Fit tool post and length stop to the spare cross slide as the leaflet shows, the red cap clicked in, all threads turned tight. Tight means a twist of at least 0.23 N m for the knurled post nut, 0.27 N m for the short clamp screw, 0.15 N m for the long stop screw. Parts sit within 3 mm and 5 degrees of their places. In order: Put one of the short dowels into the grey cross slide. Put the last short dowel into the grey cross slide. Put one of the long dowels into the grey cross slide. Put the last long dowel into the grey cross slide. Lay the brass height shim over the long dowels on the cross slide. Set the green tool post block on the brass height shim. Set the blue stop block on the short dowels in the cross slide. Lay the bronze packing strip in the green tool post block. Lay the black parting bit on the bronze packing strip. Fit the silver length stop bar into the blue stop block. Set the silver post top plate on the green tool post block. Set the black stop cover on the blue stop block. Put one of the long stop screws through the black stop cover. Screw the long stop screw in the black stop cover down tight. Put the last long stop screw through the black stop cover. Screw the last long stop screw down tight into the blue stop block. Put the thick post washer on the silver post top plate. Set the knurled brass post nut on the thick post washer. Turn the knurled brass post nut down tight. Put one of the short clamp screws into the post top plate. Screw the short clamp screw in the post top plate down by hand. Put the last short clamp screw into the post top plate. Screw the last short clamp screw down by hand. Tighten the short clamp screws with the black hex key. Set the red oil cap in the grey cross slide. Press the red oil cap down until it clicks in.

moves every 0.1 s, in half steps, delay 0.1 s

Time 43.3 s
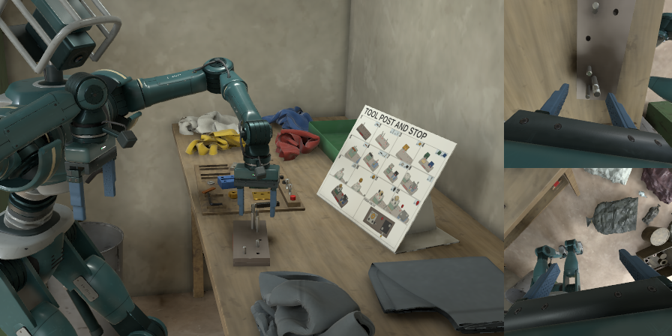C519 R429617538500600500476500403110e370591501 L504667644500600500401500515069e479588711

L503480544500494500500e485484533
L507486570500492500500
L510494592500490500500
L508504606500488502500
L509508614500488500500
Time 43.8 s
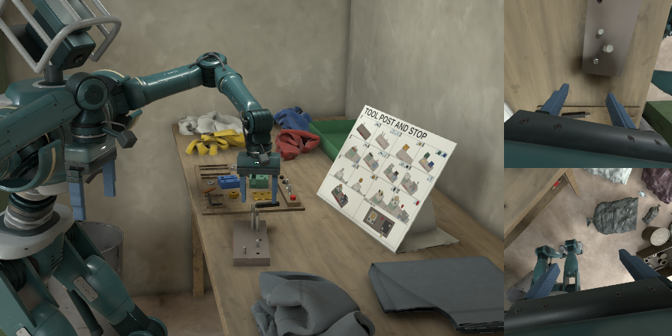C519 R429617538500600500476500403110e370592501 L506663661500600500400500508069e473587723

L509508612500488500500
L509510612502488500500e449514566
L511512612502486502500e450514558
L510520604500488500500e455514547
L507530588500490500500e461520538
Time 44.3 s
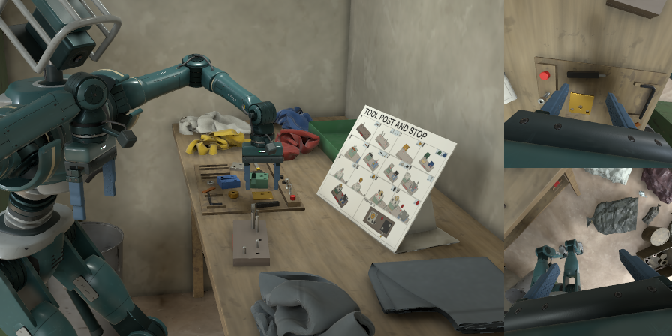C519 R429617538500600500476500403110e370591501 L509666691499600500400499496069e460591743

L505534562e479522521
L503534534502496500500e493510507
L502524512e500502500
L500510502500500500500e504504497
hold
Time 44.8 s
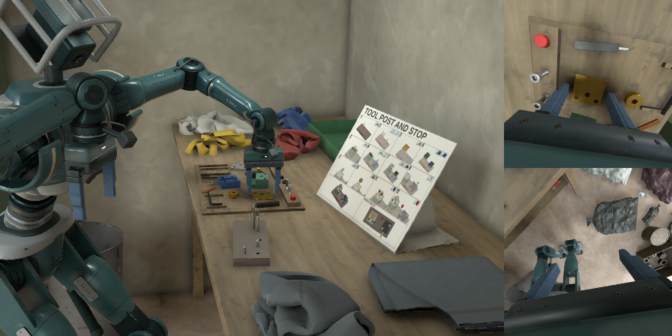C519 R429617538500600500476500403110e370592501 L510674703500600500400500492069e454594748

hold
hold
L498502500
L498506502
L498510502e497512505
L500512500e497516505
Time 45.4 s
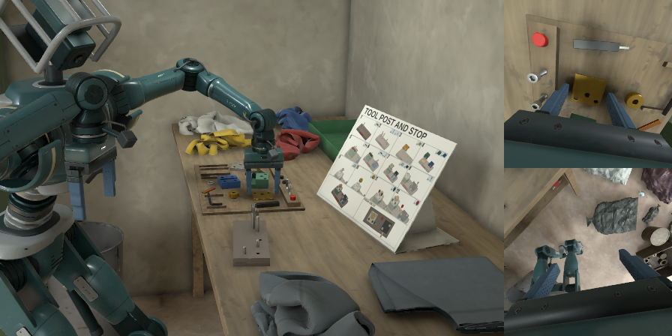C519 R429617538500600500476500403110e370592501 L509675703499600500400499492069e454595748

L500512500
L500510500
L500506500
hold
hold
L500502500500500500460
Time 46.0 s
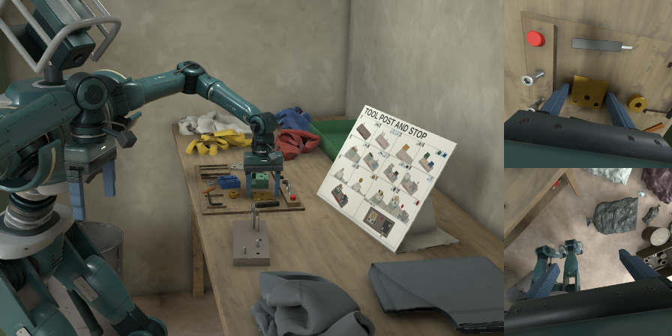C519 R429617538500600500476500403110e370592501 L509677703499600500400499492069e454597748

L500502500500500500460
L500502500500500500460
L500502500500500500490
L500502500500500500490
L500502500500500500490
L500500500
L500492500
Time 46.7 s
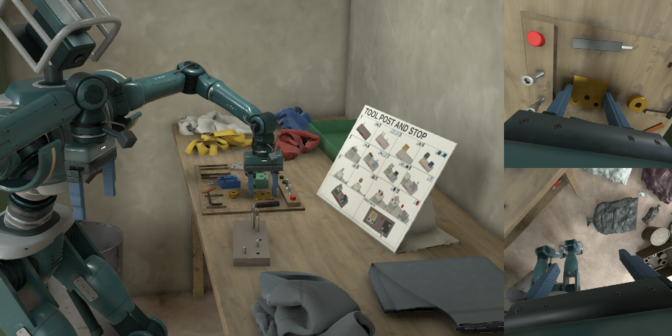C519 R429617538500600500476500403110e370592501 L509677703499600500400499492057e454597748

L499482496500502500500
L498472486500510500500
L495466466500524500500
L492460445500540500500
L490458423500556500500
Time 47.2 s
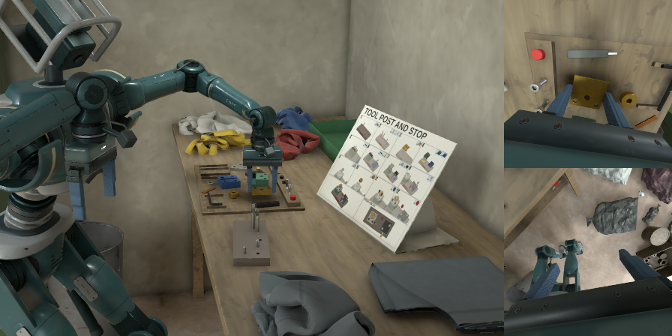C519 R429617538500600500476500403110e370592501 L508671698499600500400499505057e455596748

L488458405500568500500
L484460395500574500500e545470449
L484460393500576500500
L484460393500578500500
L484462393500580500500
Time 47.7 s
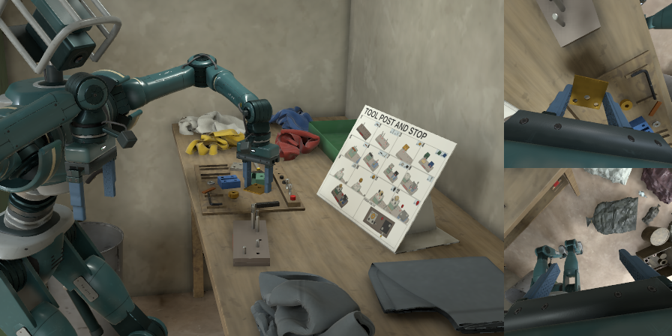C519 R429617538500600500476500403110e370592501 L505659672500600500424499565057e465590737

L484464393498578500500
L484468395498576500500e537480424
L488478405500568500500
L490494423500556500500
L492508447498540500500
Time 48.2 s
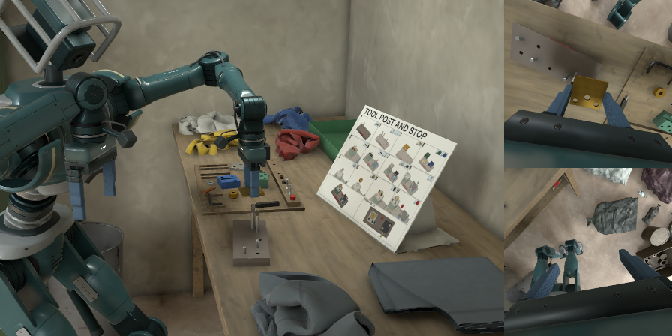C519 R429617538500600500476500403110e370591501 L501652645499600501482499598057e476585717

L495520470498522500500
L498520488500510500500
hold
hold
hold
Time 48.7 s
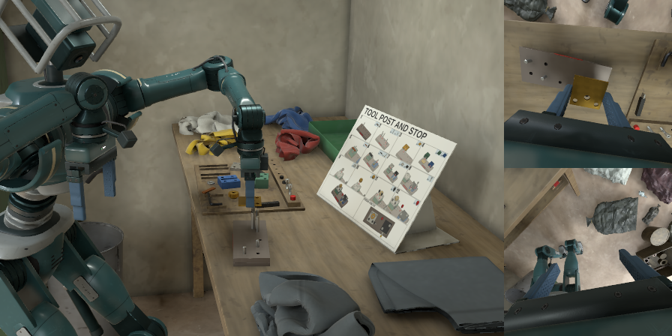C519 R429617538500600500476500403110e370592501 L500655639499600500498500600057e479587710

hold
L500504500500498500500
L500506498
L500510498
L500512500
L500512502
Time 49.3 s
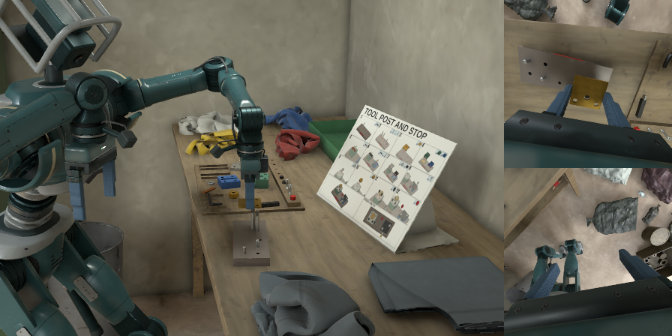C519 R429617538500600500476500403110e370592501 L499657639499600500497500600057e479587710

L500512500
hold
L500502500
hold
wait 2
L500508500
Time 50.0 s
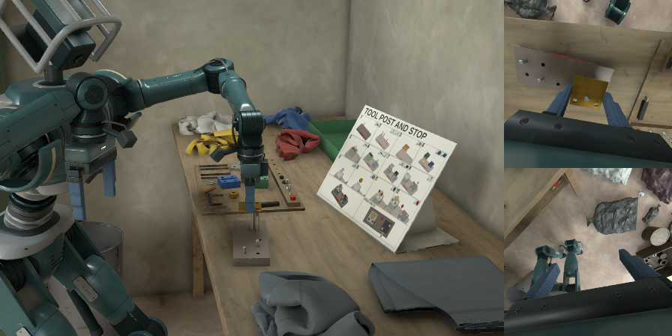C519 R429617538500600500476500403110e370592501 L500659639499600500497500600057e479588710

L500518500
L500524500
L500522500
L500522500
L500524500
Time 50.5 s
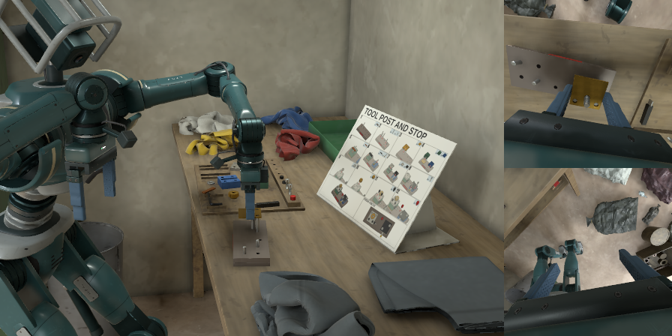C519 R429617538500600500476500403110e370592501 L500664639499600500497500600057e479591709

L500526500
L500526500e502506498
L500526500e502508498
L500526500e502508498
L500520500
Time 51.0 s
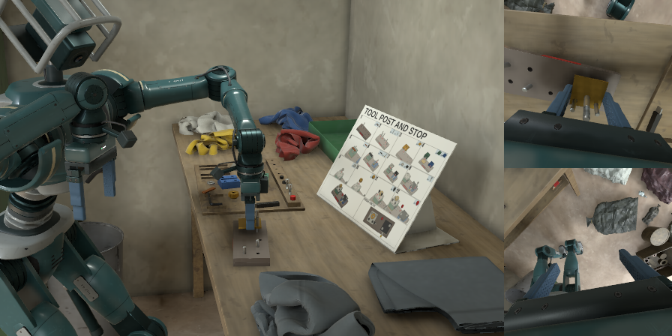C519 R429617538500600500476500403110e370591501 L500671639499600500497500600057e480593708

L500512500
hold
hold
hold
L500502500500500498510
L500502500500500498509
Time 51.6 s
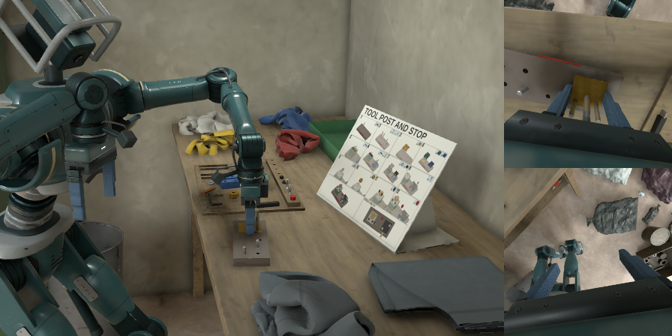C519 R429617538500600500476500403110e370591501 L500673639499600500497500600057e480595708

hold
hold
L500496500
L500488500
L502474500
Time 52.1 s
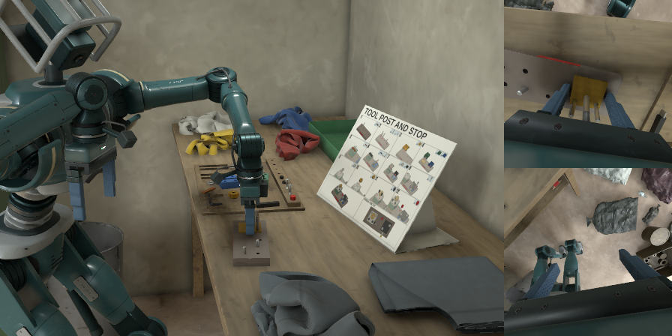C519 R429617538500600500476500403110e370591501 L499673639500600500497500600066e480594708

L500462500
L501444506500496500500
L501426518500490502500
L504420540500480500500
L504430564500468500500
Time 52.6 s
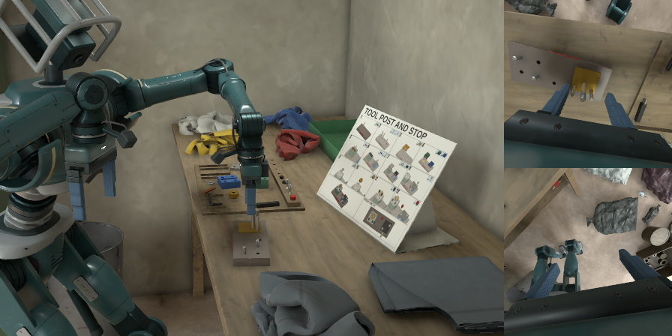C519 R429617538500600500476500403110e370591501 L500658642500600500492500600066e479589711

L505450588500458500500e461476575
L508474604500450502500
L509492614500444502500
L510500616500444500500
L510500616500444500500
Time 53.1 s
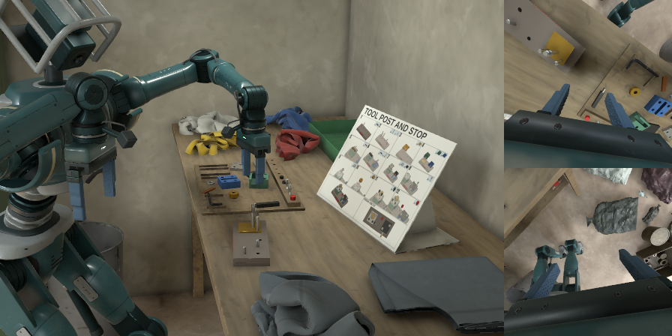C519 R429617538500600500476500403110e370592501 L502649668499600500450500587066e468585732

L509500614500444502500
L509502614502444502500e444518557
L509502614502444500500e439516554
L509502614502444500500
L509504614500444500500
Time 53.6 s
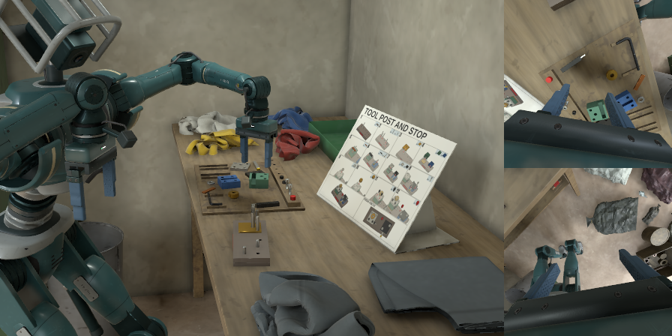C519 R429617538500600500476500403110e370591501 L505650699500600500413500550066e452591750

L508514608500446500500
L507532600502450500500
L506554580502462502500
L506568552502476500500
L502566528502486500500
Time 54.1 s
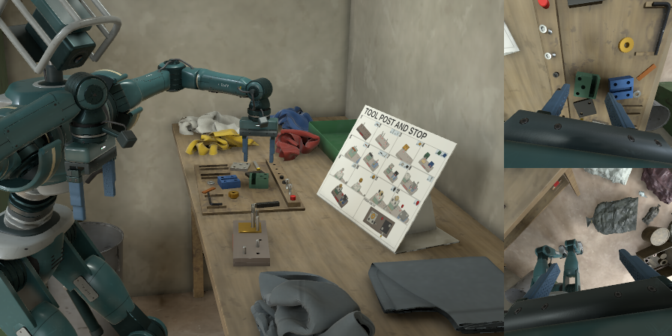C519 R429617538500600500476500403110e370592501 L507658724499600500400499508066e440598758

L502548510
L500528502
hold
L500502500
hold
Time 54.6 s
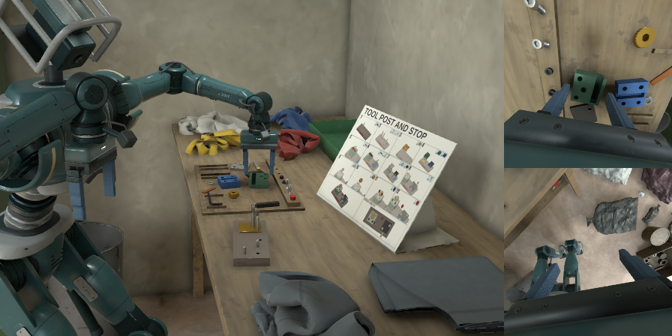C519 R429617538500600500476500403110e370592501 L507667727499600500400499504066e440600758

hold
L500510500500500500503
L500520498
L502524498
L502524500
L500520500
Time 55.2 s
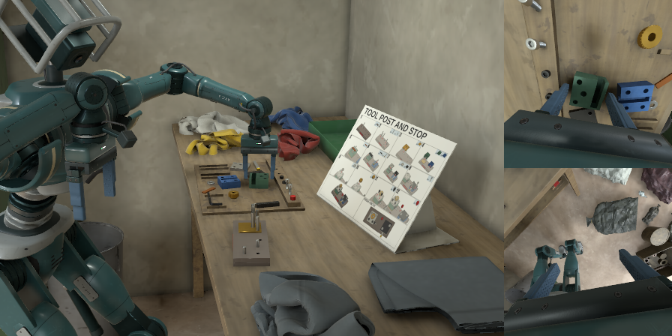C519 R429617538500600500476500403110e370592501 L507671726499600500400499504069e441600757

L500512500
L500506500
hold
hold
hold
L500500500500500500460
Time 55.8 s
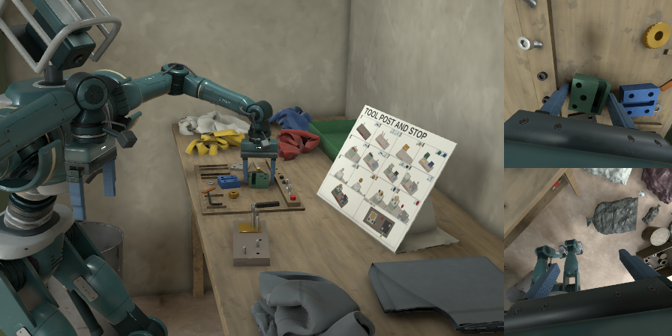C519 R429617538500600500476500403110e370592501 L507674726499600500400499504069e441600757

L500500500500500500460
L500500500500500500460
L500500500500500500460
L500500500500500500490
L500500500500500500490
L500496500500500500490
L500492500
L501482492
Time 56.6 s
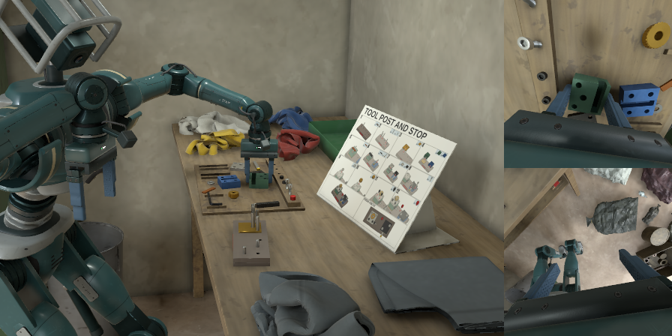C519 R429617538500600500476500403110e370592501 L507674726499600500400499504058e441600757

L501468480
L497460456e509482493
L495454428500498498500
L493454404
L491460390498498500500
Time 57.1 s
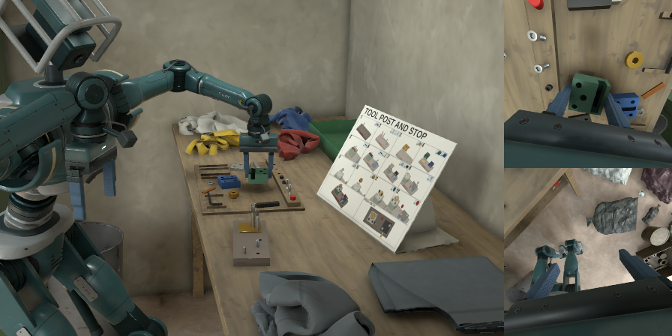C519 R429616538500600500476500403110e370592501 L506665715500600500400500503058e443598756

L490466384498498500500
L490466382500496500500
L490464382e560468444
L490466382500498500500e559462436
L490466382e556464431
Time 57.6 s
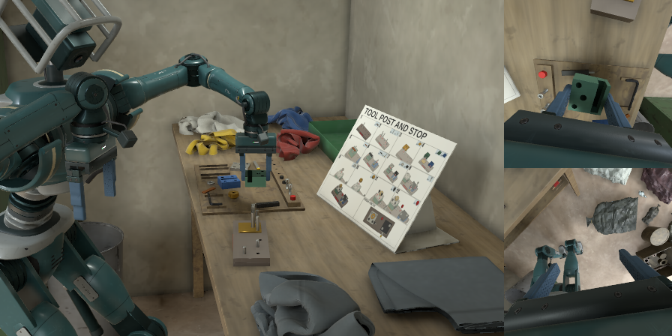C519 R429616538500600500476500403110e370591501 L504657684499600501400499501058e458591745

L490466382498498500500e553468425
L490466384498496500500
L490468382
L491478390500498498500
L491492402500498498500
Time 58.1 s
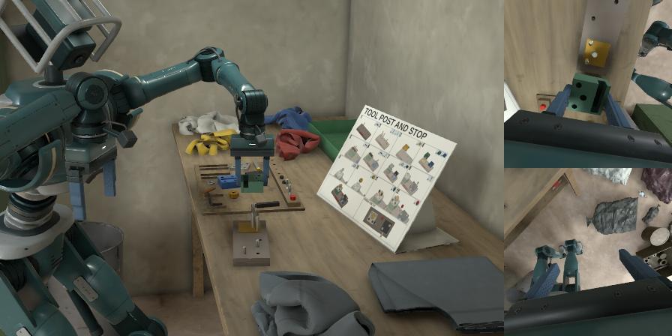C519 R429617538500600500476500403110e370592501 L501649652499600500400499499058e472583723

L494506432
L498520462e513502464
L500520486e506502485
hold
hold
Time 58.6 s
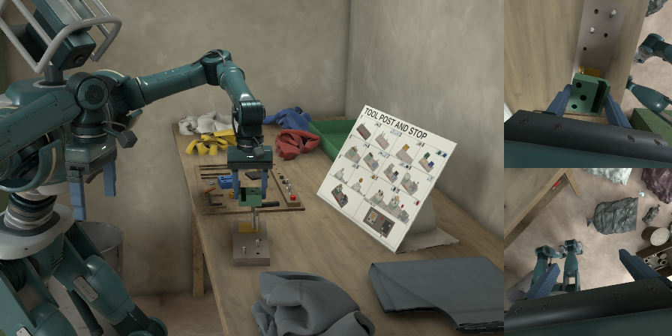C519 R429616538500600500476500403110e370592501 L500653639500600500400500498058e478582709

hold
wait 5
L500498502
L500502500500498500500
L500506500
L500508500
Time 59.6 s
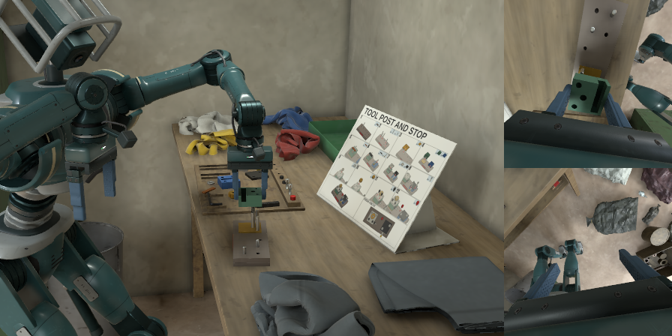C519 R429617538500600500476500403110e370591501 L500653639500600500400500497058e478583710

L500510500
L500508500
L500502500
hold
hold
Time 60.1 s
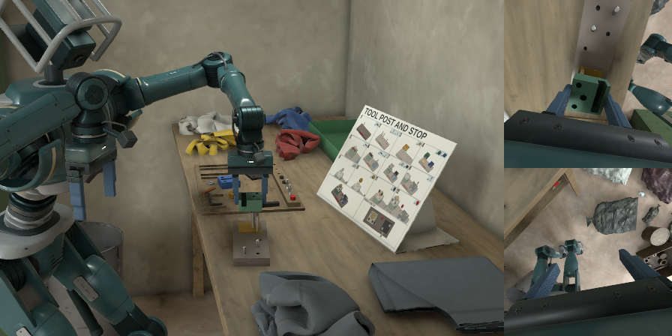C519 R429617538500600500476500403110e370591501 L500656639500600500400500497058e478584709

L498506500
L498516500
L500520500
L500520500
L500524500
L500530500
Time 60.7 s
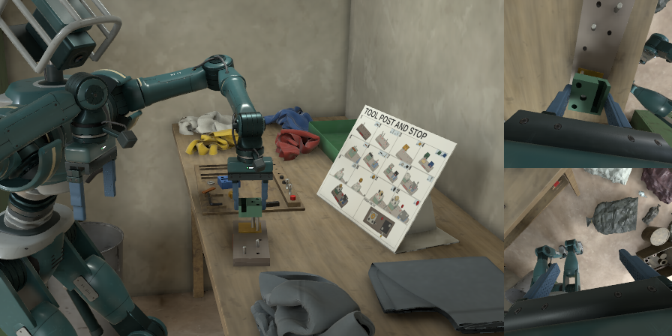C519 R429617538500600500476500403110e370591501 L500661639500600500400500497058e479586709

L500532500
L500530500
L500522500
L500510500
hold
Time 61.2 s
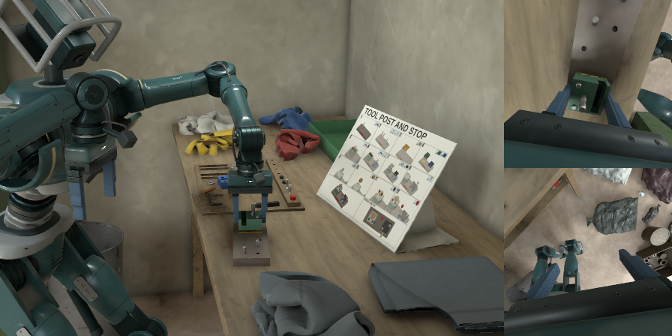C519 R429617538500600500476500403110e370591501 L500669639499600500400499497058e480590708

hold
L500502500500500500510
L500502500500500500508
hold
hold
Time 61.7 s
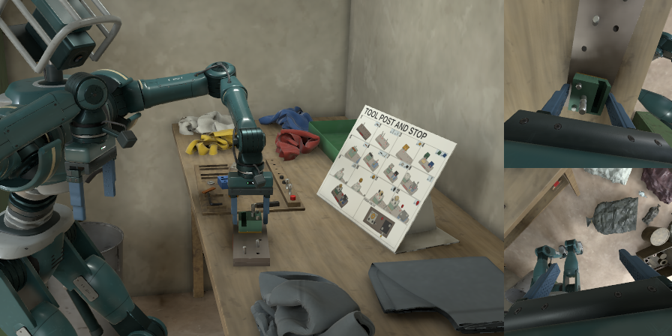C519 R429617538500600500476500403110e370591501 L500670639499600500400499497068e480591708

L498488500
L498464500
L498450510500504500500
L496458527500512500500
L492470552500522500500e478482554
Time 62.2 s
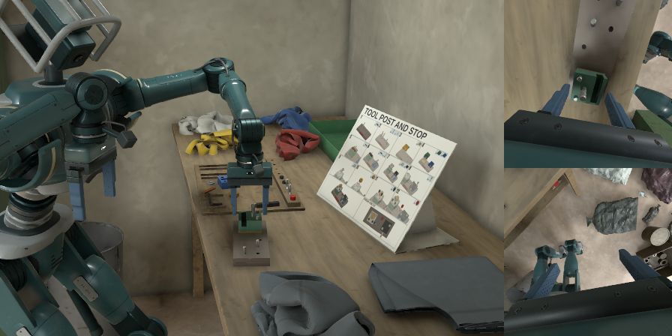C519 R429617538500600500476500403110e370591501 L499663641499600500400499499066e479588709

L486482579500534500500e467488576
L481490600500544500500
L479496612500548500500
L478500619500550502500
L477502617502552502500
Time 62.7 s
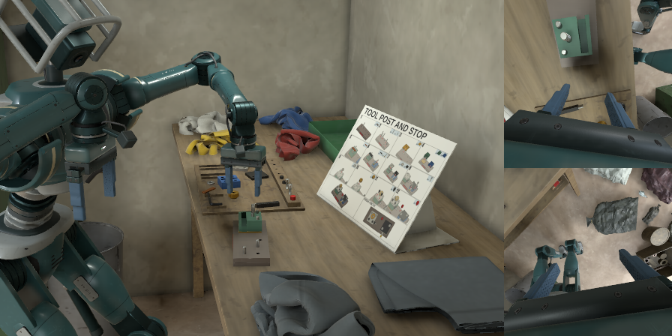C519 R429617538500600500476500403110e370592501 L495659665500600499406500535066e469587731

L479500616502552500500
L479500616500552500500
L477502617500552502500
L478502619502552502500
L479502616502550500500
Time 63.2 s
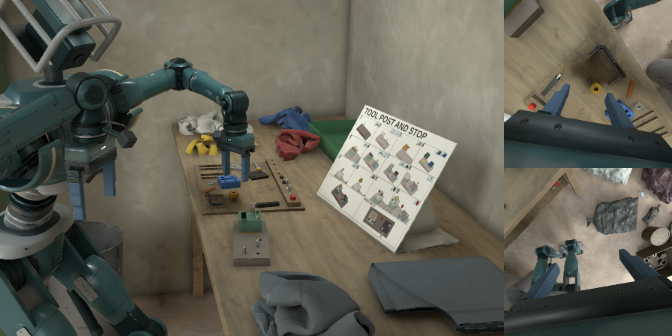C519 R429617538500600500476500403110e370592501 L489659697499600499434500575066e445596755

L479506616502550500500
L480518606502546500500
L483536588502538502500e435532514
L491542560502528502500e461524508
L497538531500514500500
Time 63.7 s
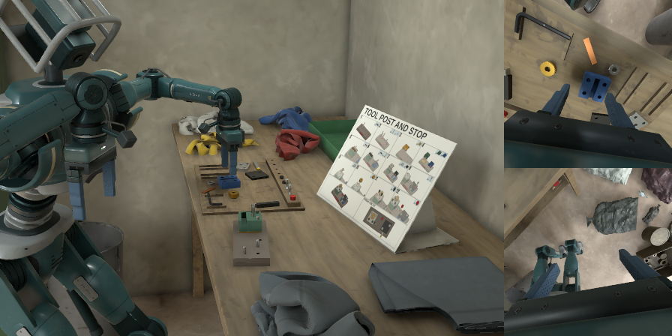C519 R429617538500600500476500403110e370592501 L484664724499600500469500595066e422606764

L498528510
hold
L502502500
L502500500
hold
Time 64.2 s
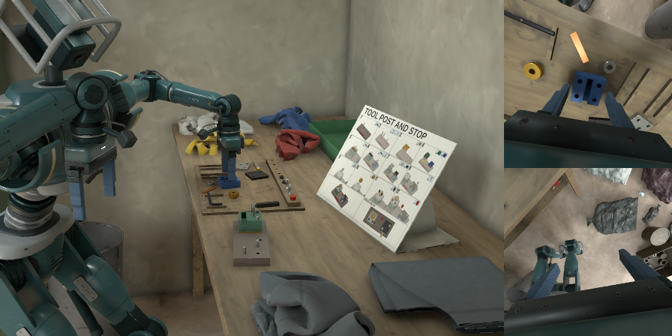C519 R429617538500600500476500403110e370592501 L484669726499600500472500596066e419608764

hold
L500516500500502500503
L500530500
L502526500
L502516498
L500508498
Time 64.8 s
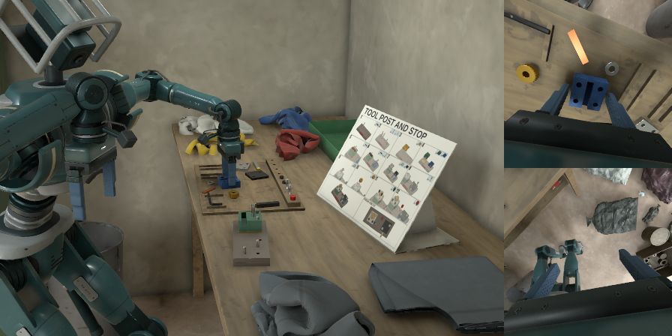C519 R429617538500600500476500403110e370592501 L484673726499600500473500596069e420607764

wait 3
L500498500500500500460
L500500500500500500460
L500500500500500500460
hold
hold
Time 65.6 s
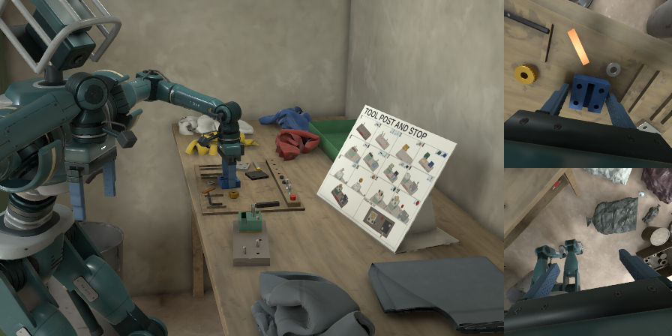C519 R429617538500600500476500403110e370592501 L484674726499600500473500596069e420607764

L500500500500500500460
L500500500500500500490
L500500500500500500490
L500498500500500500490
L500492500
L500480500
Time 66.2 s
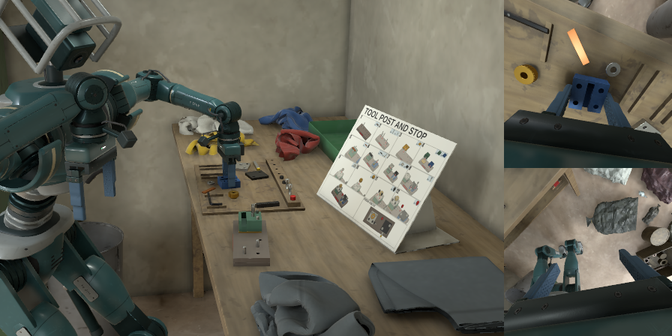C519 R429617538500600500476500403110e370592501 L484674726499600500473500596058e420607764

L500464498
L501444492500494500500
L503418481500486500500
L506414459500472500500
L510426434500454500500
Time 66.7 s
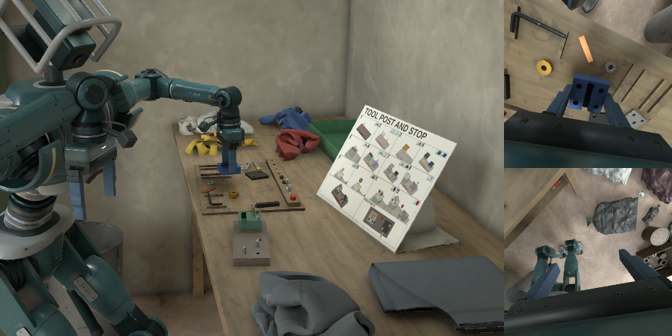C519 R429616538500600500476500403110e370592501 L484660723499600500466500594058e420607764

L514446409500438500500
L516472392500428500500
L517490386500420500500e589450460
L516496382500416500500e595446447
L516494382500416498500e592448437
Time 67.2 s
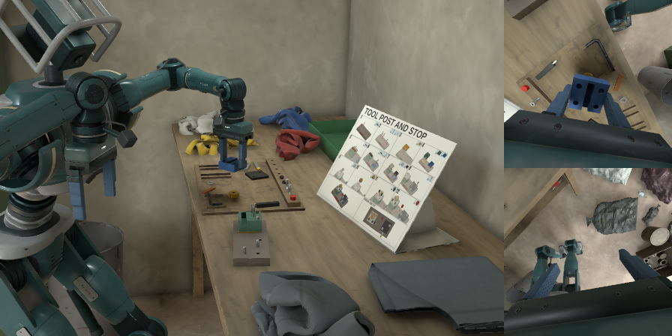C519 R429616538500600500476500403110e370592501 L488651697499600500417499555058e440597758

L516498380498416498500e588454428
L518498380498416498500e586456414
L518498382500416500500
L517496384500416500500
L518496382498416498500
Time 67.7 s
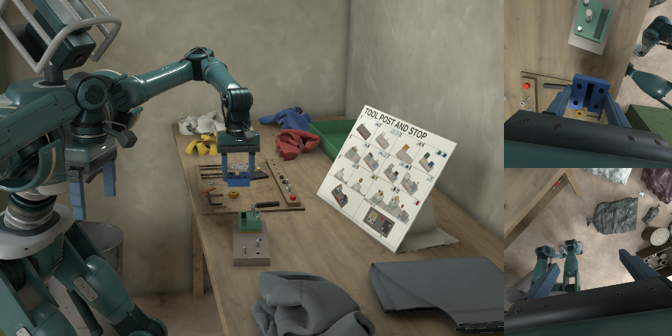C519 R429617538500600500476500403110e370591501 L492651665499600501402499481058e464585737

L518496382498418498500
L518496382498416498500e544478388
L518498380500416498500e535480383
L517496384500416498500e525486383
L517504386498418500500e517496386
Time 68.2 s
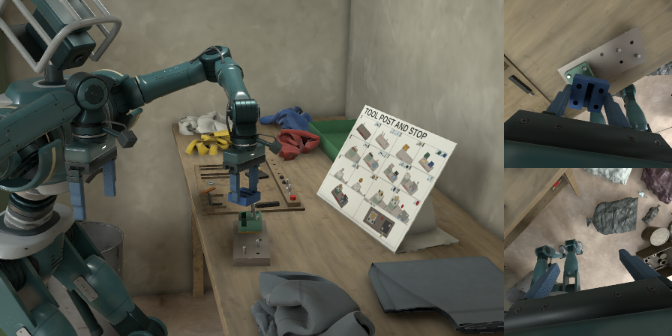C519 R429617538500600500476500403110e370591501 L497651633499600501443500418058e478579707

L518516390498422500500
L516534407500434498500
L512550433500452498500
L508554462500470498500
L506546487500486498500
